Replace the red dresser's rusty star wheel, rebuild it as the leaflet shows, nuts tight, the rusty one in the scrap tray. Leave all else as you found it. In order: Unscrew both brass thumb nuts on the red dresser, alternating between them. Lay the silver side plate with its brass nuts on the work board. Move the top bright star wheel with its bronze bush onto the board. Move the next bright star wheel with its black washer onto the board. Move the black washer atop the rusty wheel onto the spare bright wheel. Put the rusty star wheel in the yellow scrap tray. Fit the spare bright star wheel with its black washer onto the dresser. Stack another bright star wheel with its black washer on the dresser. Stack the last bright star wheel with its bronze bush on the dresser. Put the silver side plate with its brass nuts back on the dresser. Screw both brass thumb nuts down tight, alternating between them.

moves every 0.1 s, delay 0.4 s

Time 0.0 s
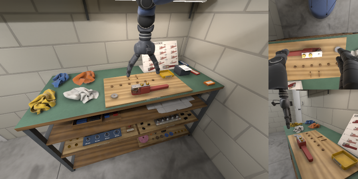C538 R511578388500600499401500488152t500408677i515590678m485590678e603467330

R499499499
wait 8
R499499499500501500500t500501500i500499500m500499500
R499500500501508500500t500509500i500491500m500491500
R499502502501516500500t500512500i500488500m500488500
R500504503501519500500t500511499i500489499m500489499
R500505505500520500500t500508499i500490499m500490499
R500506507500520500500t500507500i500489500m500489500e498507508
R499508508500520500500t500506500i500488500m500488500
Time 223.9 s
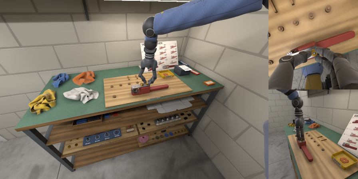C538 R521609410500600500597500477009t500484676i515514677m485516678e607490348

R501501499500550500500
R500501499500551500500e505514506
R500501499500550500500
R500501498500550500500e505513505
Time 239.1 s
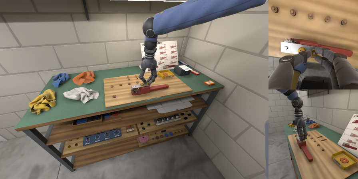C538 R521609410500600500596500528009t500484676i515515677m485516678e605486346

R501502499500546500500e501505503
R501502499500545500500
R501502499500548500500e504512505
R501502499500550500500
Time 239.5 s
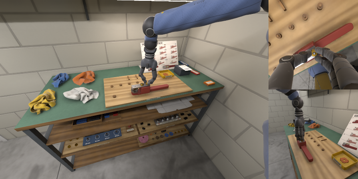C538 R522609411500600500587500450008t500484676i515514677m485516678e608492348

R501502499500550500500
R501502499500550500500e505514506
R501502498500549500500
R500502498500550500500
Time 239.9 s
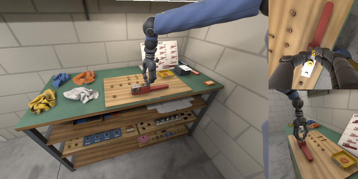C538 R522609411500600500544500410008t500484676i515514677m485516678e609493349

R501502498500550500500e505513505
R500502498500550500500
R500502497500550500500e504512504
R500502497500550500500t500504499i500498500m500496499
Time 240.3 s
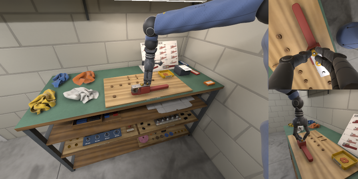C538 R523609411500600500464500407008t500484676i515515677m485516678e612500351

R500502497500549500500
R499502498500548500500e504511504
R499502498500546501500e500499500
R499502498500545500500e499494498
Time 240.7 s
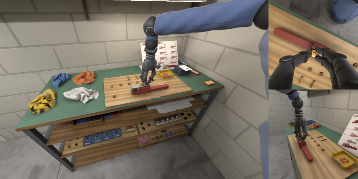C538 R523609410500600500415500447008t500485676i515515677m485516678e613502352

R499502498500547500500
R499502498500549500500e503509503
R499502498500547500500
R499502498500546500500e499499500
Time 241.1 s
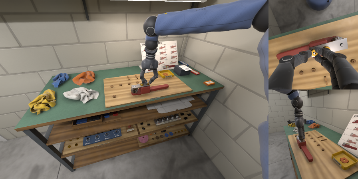C538 R523609410500600500401500513008t500485676i515514677m485516678e614504353

R499502499500546500500e498494498
R499502499501548500500
R499502499501544500500i500500499m500497499e502508503
R499500499500528500500t500501499i500502500m500499499e501501500
